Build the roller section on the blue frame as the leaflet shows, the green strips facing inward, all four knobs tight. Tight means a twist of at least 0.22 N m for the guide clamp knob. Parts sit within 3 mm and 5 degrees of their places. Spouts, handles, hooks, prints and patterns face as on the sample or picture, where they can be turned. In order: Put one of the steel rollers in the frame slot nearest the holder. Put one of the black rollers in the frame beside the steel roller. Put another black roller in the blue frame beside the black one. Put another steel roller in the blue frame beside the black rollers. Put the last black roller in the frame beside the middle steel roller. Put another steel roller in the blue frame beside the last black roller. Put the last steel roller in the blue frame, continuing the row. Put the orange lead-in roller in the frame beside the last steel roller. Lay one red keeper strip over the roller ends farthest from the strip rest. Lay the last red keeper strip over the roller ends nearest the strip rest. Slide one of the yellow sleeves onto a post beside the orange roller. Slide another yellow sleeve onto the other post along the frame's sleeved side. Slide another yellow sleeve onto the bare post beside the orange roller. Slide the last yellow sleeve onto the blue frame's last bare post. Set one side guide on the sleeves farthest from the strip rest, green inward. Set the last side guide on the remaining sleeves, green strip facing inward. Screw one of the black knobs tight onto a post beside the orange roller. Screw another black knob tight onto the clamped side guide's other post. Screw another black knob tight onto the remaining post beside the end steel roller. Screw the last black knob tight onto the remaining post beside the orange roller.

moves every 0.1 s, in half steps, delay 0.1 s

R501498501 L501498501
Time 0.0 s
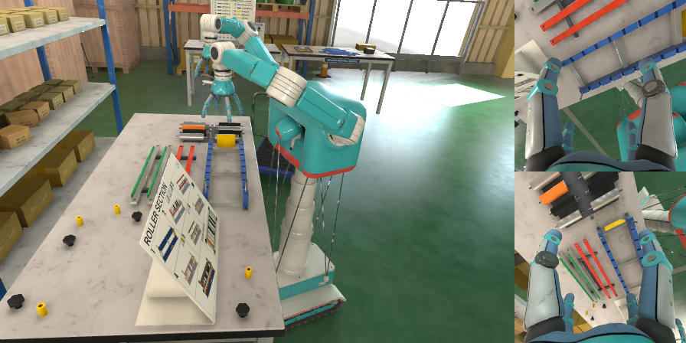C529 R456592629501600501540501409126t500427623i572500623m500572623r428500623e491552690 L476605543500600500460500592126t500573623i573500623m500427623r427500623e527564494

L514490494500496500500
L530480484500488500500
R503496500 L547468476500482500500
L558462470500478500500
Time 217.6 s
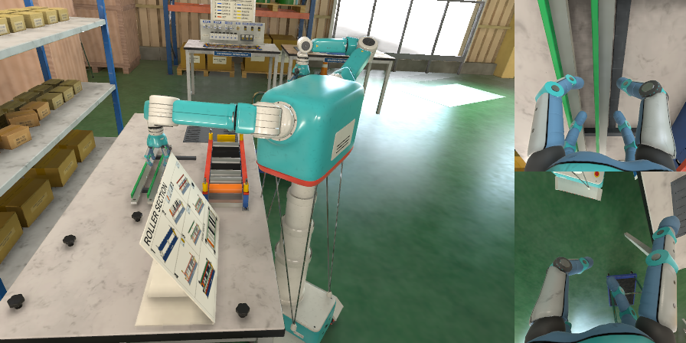C529 R562612668500600500461500592032t500477623i592500612m500523623r406500611e634559663 L407668562500600500565500576064t500539623i539500624m500461623r461500623e435590500

L504548501
L503540500
L501524499
hold
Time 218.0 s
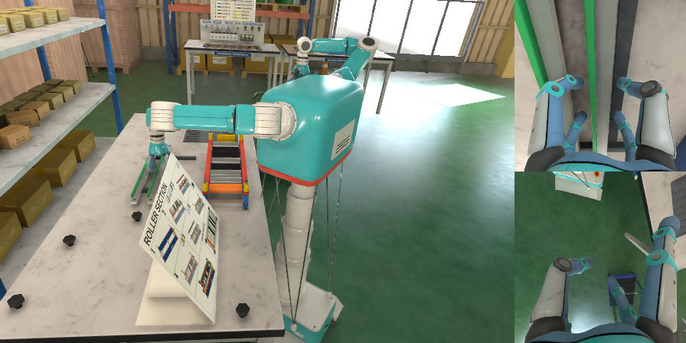C529 R562612668500600500461500592032t500477623i592500612m500523623r406500611e634559663 L408678563500600500565500576064t500539623i539500624m500461623r461500623e435595502

hold
Lt500496500i495500500m500504500r505500500
Lt500495500i494500500m500505500
Lt500495500r506500499
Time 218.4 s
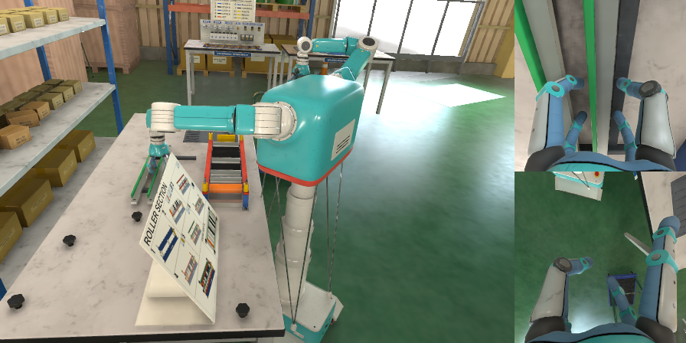C529 R562612668500600500461500592032t500477623i592500612m500523623r406500611e634559663 L408679563500600500565500576061t500537623i537500624m500462623r463500624e435596503

Lt500495500i494500499m500505500r506500499
Lt500495500i494500500m500505500r505500500
Lt500495500i494500499m500505500r504500500
Lt500495500i495500500m500505500r504500500
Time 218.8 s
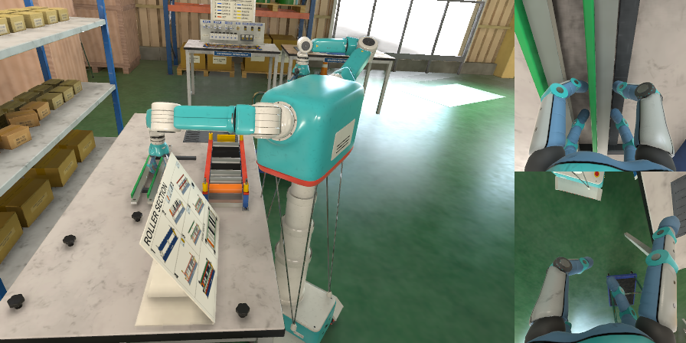C529 R562612668500600500461500592032t500477623i592500612m500523623r406500611e634559663 L408678563500600500565500576051t500532623i531500623m500467623r469500623e435596503

Lt500495500i495500500m500505500r505500500
Lt500500499i495500500m500505500
Lt500501500i499500500m500505500r499500500
Lt500495499i494500498m500505499r505500499
Lt500487496i485500494m500514495r515500494
Lt500481492i476500488m500522489r525500488
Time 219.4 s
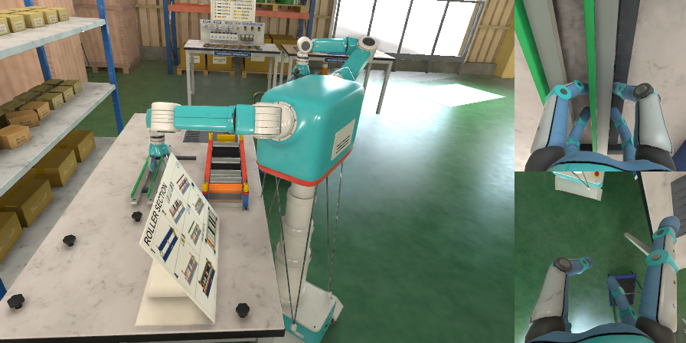C529 R562612668500600500461500592032t500477623i592500612m500523623r406500611e634559663 L408678563500600500565500576042t500529623i527500623m500473623r471500623e435596503

Lt500481491i474500487m500525487r526500487
Lt500482492m500524488r525500488
Lm500523489r524500489
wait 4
L501494499
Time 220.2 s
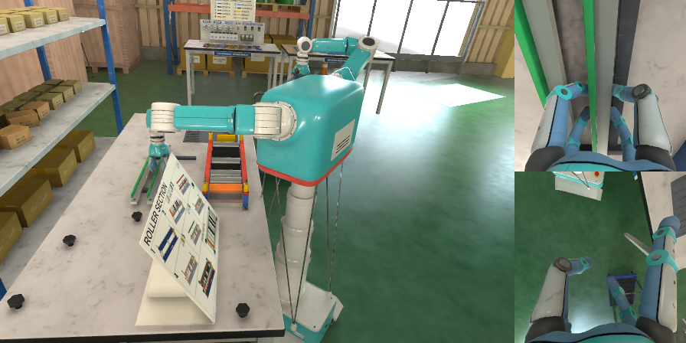C529 R562612668500600500461500592032t500477623i592500612m500523623r406500611e634559663 L408679563500600500565500576037t500526622i524500622m500475622r475500622e435596503

hold
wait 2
R494500492500510500500 L503464500
R483504483500520500500 L503434500
R476508479500528500500 L500406500
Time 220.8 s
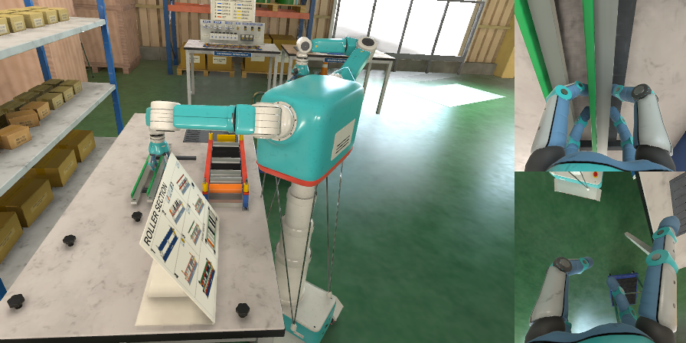C529 R561613667500600501465500594032t500477623i592500612m500523623r406500611e634559663 L408674563500600500565500576037t500526622i524500622m500475622r475500622e435595502

R473510476500532500500 L504392499500502500500
R470510473499534501500 L520388500e501432479
R469508472499536501500 L542400503
R469508472500536500500 L572432504i476501488r524501489
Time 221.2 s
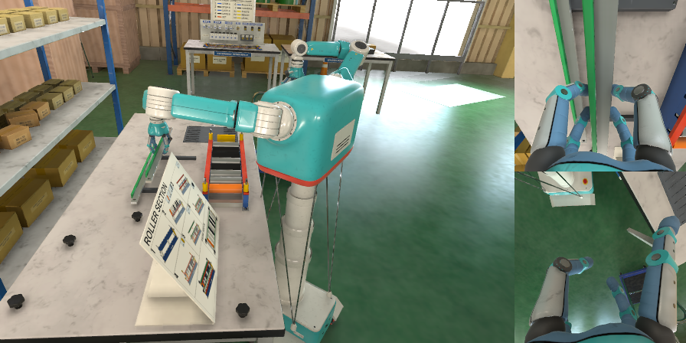C529 R555615663500600500485500599032t500477623i592500612m500523623r406500611e627565670 L410656563500600501566500575037t500526622i524500622m500475622r475500622e435582498

R469510472500536500500 L596464505
R469510472500536500500 L609486504i476501488r524501489
R469510472500536500500 L613494505i476501488r524501489
R469510472500536500500 L613496505i476501488m500523488r524501488
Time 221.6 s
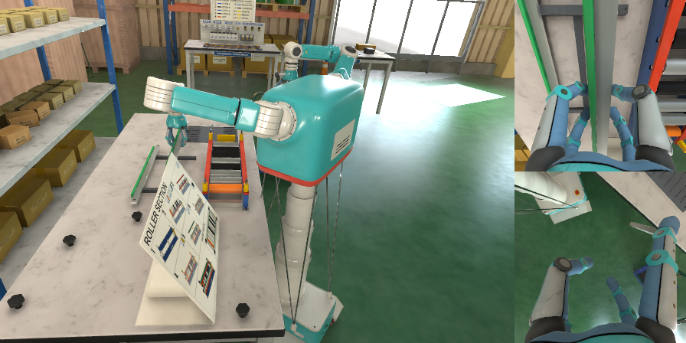C529 R547618656500600501515499599032t500477623i592500612m500523623r406500611e617572677 L431647564500600500566500575037t500526622i524500622m500475622r475500622e435575495

R469510475500538500500 L613496505i476501488r524501488
R469510475499538501500 L612496507i476501488r524501488e506484531
R469510472499536501500 L612496507i476502488r524502489
R469510472500536500500 L613496505500498500500i476502488r524502489
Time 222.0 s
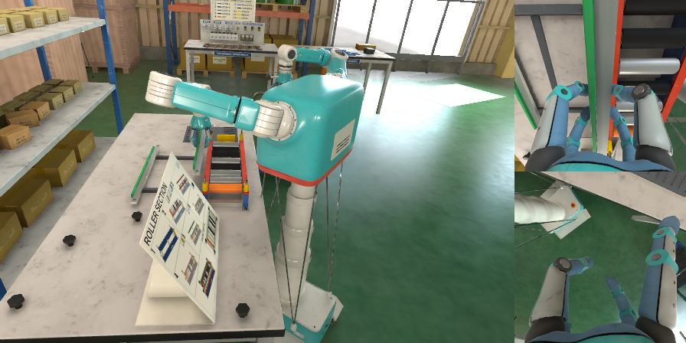C529 R540620651500600500541500591032t500477623i592500612m500523623r406500611e606577681 L455647566500600500566500575037t500526622i524500622m500475622r475500622e436572498

R469510472500536500500 L612496507i476502488r524502489
R467508473500536500500 L608496505i476502488r524502488
R470510473500536500500 L602498505i476502488r524502488
R470510473500536500500 L583502504i476502488r524502488
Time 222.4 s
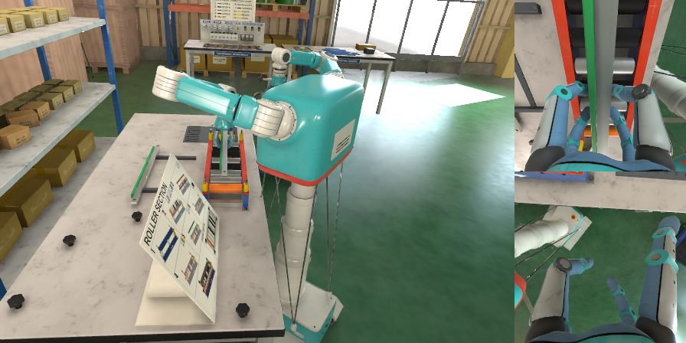C529 R533623645500600501564499577032t500477623i592500612m500523623r406500611e594581683 L478647567500600500565500576037t500526622i524500622m500475622r475500622e439570510

R469510472500536500500 L558504501i476502488r524502488
R466508472500536500500 L530502501i476502489r524502489
R467510473500536500500 Li476502488r524502488
R470510473499536501500 Li476502488r524502488
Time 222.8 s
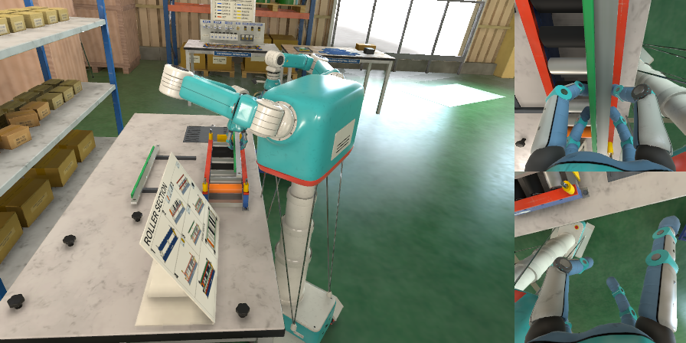C529 R526626640501600501582499557032t500477623i592500612m500523623r406500611e583583683 L489648568500600500565500576037t500526622i524500622m500475622r475500622e441571519

R470510473499538501500 Li476502488r524502488
R469508472500538500500 Li476502488r524502488
R469508472500536500500 Li476502488r524502488
R469510472500536500500 Li476502488r524502488
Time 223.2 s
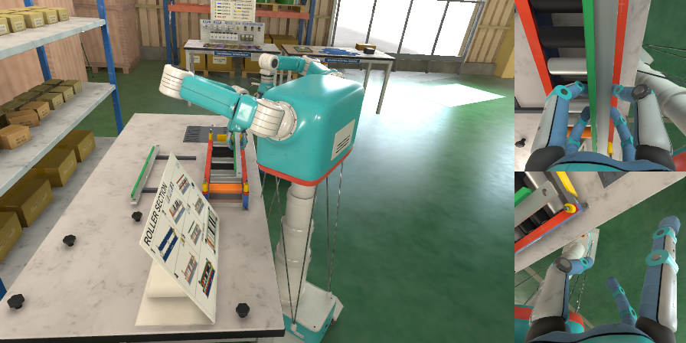C529 R520628635500600500593500536032t500477623i592500612m500523623r406500611e573586682 L489648568500600500565500576037t500526622i524500622m500475622r475500622e441571519

R467510473501536501500 Li476502488r524502488
R467510473501536501500 Li476502488r524502488
R469510472500536500500 Li476502488r524502488
R470508473500536500500e463498486 Li476502488r524502488
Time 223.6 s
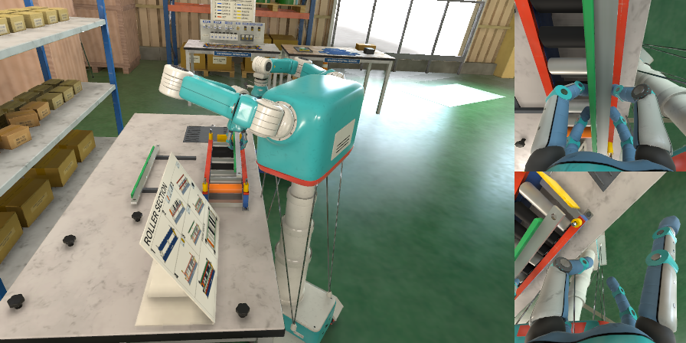C529 R512631628500600501600500507032t500477623i592500612m500523623r406500611e563587679 L488648568500600500565500576037t500526622i524500622m500475622r475500622e441571519

R470508473500536500500 Li476503488r524503488
R469510472500536500500 Li476503488r524503488
R469510472499536501500 Li476503488r524503488
R467510473499536501500 Li476503488r524503488
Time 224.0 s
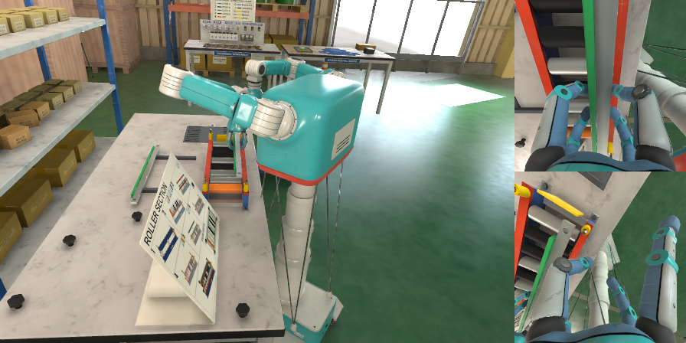C529 R504634623500600500598500480032t500477623i592500612m500523623r406500611e554588675 L488648568500600500565500576037t500526622i524500622m500475622r475500622e441571519

R469510475500536500500 Li476503488r524503488
R470508473501536501500 Li476503488r524503488
R470508473501534501500 Li476503488r524503488
R472508475500532500500 Li476503488r524503488
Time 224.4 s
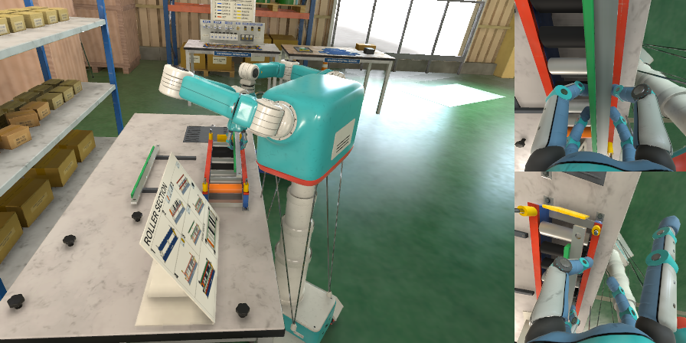C529 R497636617500600500589500454032t500477623i592500612m500523623r406500611e547589671 L488648568500600500565500576037t500526622i524500622m500475622r475500622e441571519

R474508478500528500500 Li476503488r524503488
R480506480500524500500 Li476503488r524503488
R484504485500520500500 Li476503488r524503488
R491500492500512500500 Li476503488r524503488
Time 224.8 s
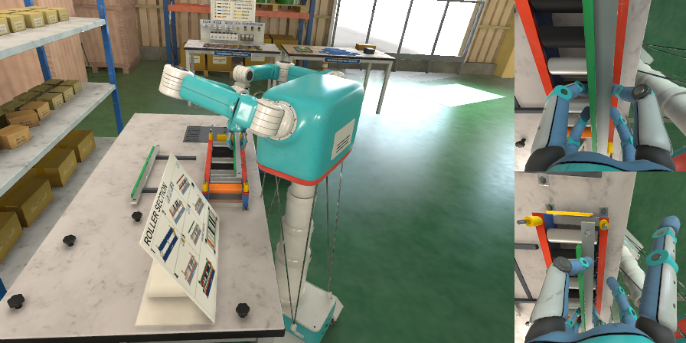C529 R492638613500600500578500438032t500477623i592500612m500523623r406500611e540591666 L488648568500600500565500576037t500526622i524500622m500475622r475500622e441571519

Li476503488r524503488
Li476503488r524503488
Li476503488r524503488
Li476503488r524503488
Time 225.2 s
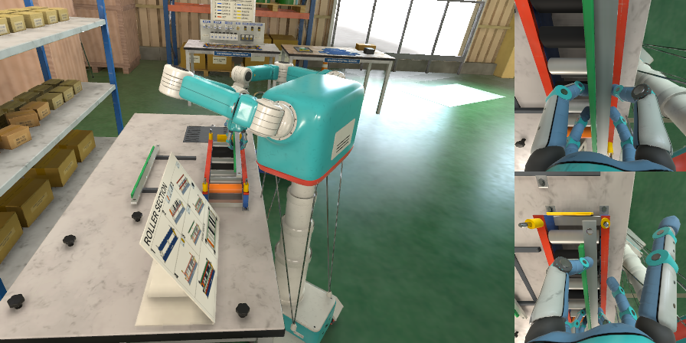C529 R491639612500600500576500435032t500477623i592500612m500523623r406500611e539591665 L488648568500600500565500576037t500526622i524500622m500475622r475500622e441571519

Li476503488r524503488
Li476503488r524503488
L501498499i476504488r524504488
Li476504488r524504488
Li476504488r524504488
Li476504488r524504488
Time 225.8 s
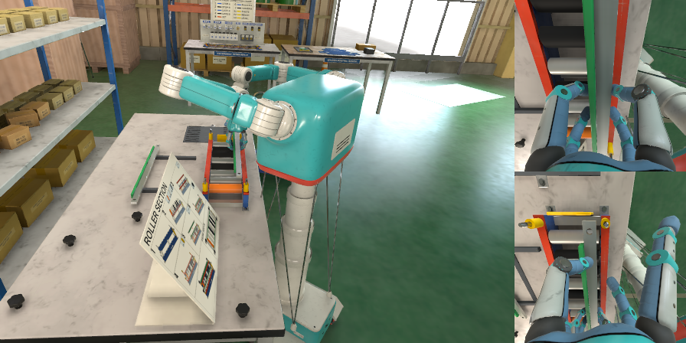C529 R491639612500600500576500435032t500477623i592500612m500523623r406500611e539591665 L488649568500600500565500576037t500526622i524500622m500475622r475500622e441571519

Li476504488r524504488
L511496503i476504488r524504488
L527496507499500501500i476504488r524504488
L534500508497500500500i476504488r524504488e517496534
L533504507i476504488r524504488
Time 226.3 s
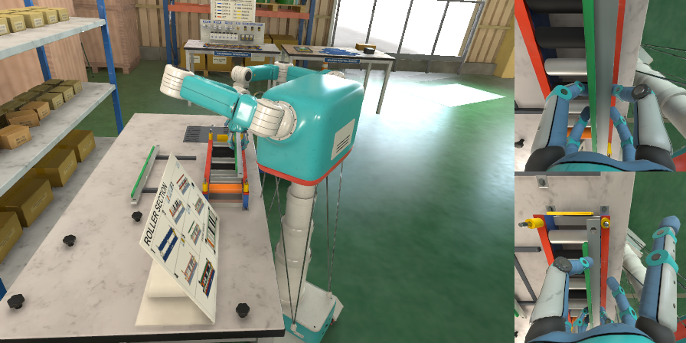C529 R491639612500600500576500435032t500477623i592500612m500523623r406500611e539591665 L491649568500600500565500576037t500526622i524500622m500475622r475500622e442572521

L521506504i476504488r524504488
R500496497 L510504501i476504488r524504488
L503506500i476504488r524504488
L503506500i476504488r524504488
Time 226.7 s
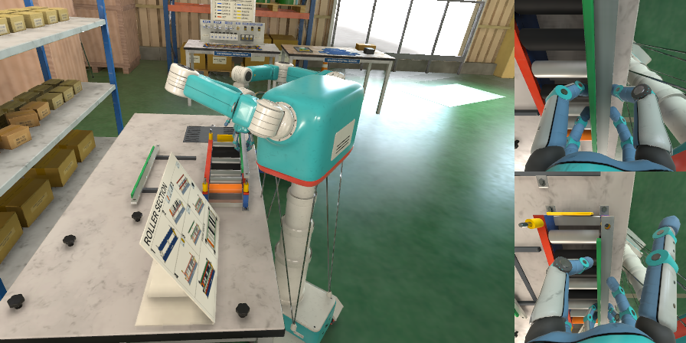C529 R491638612500600500576500435032t500477623i592500612m500523623r406500611e539591665 L495651570500600499565501576037t500526622i524500622m500475622r475500622e444572526

L503504500i476504488r524504488
L501504499i476504488r524504488
L501504499i476504488r524504488
L501502499i476504488r524504488
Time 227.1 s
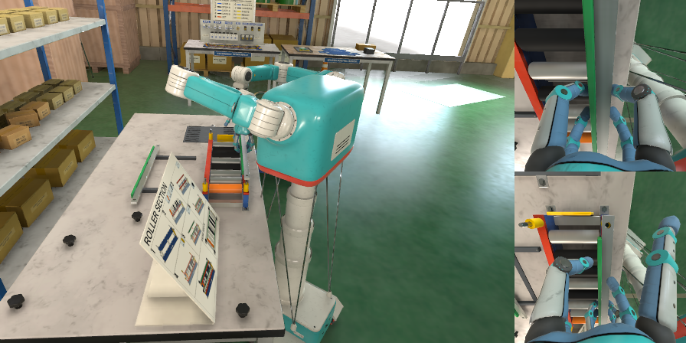C529 R491639612500600500576500435032t500477623i592500612m500523623r406500611e539591665 L495653570500600499565501576037t500526622i524500622m500475622r475500622e444573527

L501500499i476504488r524504488
Li476504488r524504488
Li476504488r524504488
Li476504488r524504488
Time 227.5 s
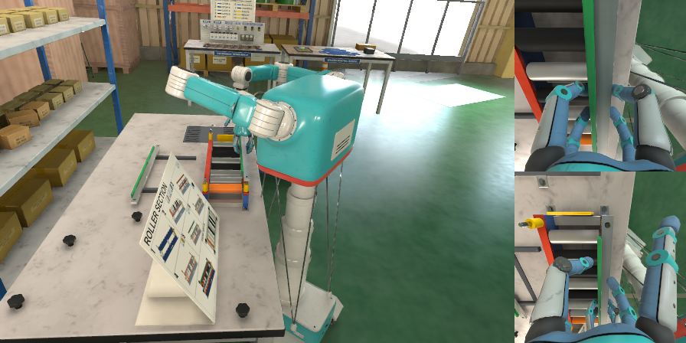C529 R491639612500600500576500435032t500477623i592500612m500523623r406500611e539591665 L495654570500600499565501576037t500526622i524500622m500475622r475500622e444574527

Li476504488r524504488
L501496499500500497500i476504488r524504488
L497498497501500493500i476504488r524504488
L496502499501500490500i476504488r524504488
L499506499i476504488r524504488
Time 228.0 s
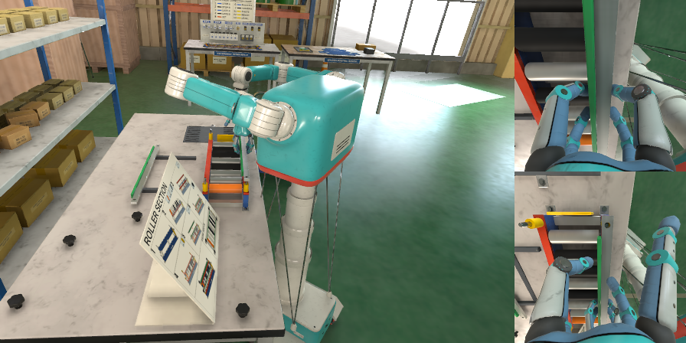C529 R491639612500600500576500435032t500477623i592500612m500523623r406500611e539591665 L495654570503600499565499576037t500526622i524500622m500475622r475500622e443575525

L500508500i476504488r524504488
L500512500i476504488r524504488
L500512497i476504488r524504488
Li476504488m500522489r524504488
